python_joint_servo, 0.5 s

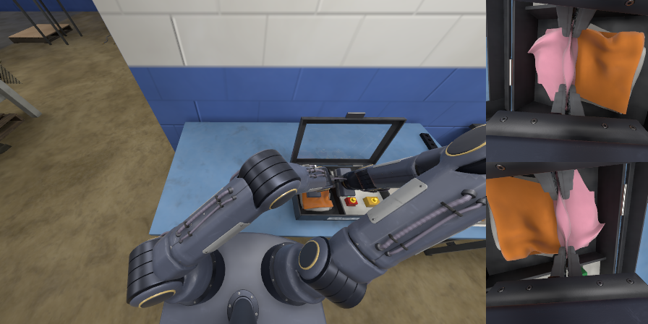R joints 29 24 -13 119 31 15 -164, 393 -400 73, 36 9 -93, 93 1 36, 3. L joints -66 75 -10 73 -23 30 -12, 392 -305 65, 35 -21 -91, -93 -2 -36, 4. Torso joints 590. Base. Head 0 54. Camera 45 -3 744, 58 0 -81, 0 -100 0
right.servo_j([0.505, 0.411, -0.220, 2.071, 0.546, 0.263, -2.855])
right.gripper.move(0.003)
left.servo_j([-1.144, 1.315, -0.183, 1.281, -0.409, 0.520, -0.201])
left.gripper.move(0.004)
torso.move(0.590)
base.move(0.000, 0.000, 0.000)
head.move(0.000, 0.949)

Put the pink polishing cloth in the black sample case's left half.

right.servo_j([0.572, 0.415, -0.159, 2.119, 0.469, 0.187, -2.815])
right.gripper.move(0.000)
left.servo_j([-1.163, 1.321, -0.187, 1.342, -0.405, 0.434, -0.165])
left.gripper.move(0.007)
torso.move(0.589)
head.move(-0.002, 0.948)
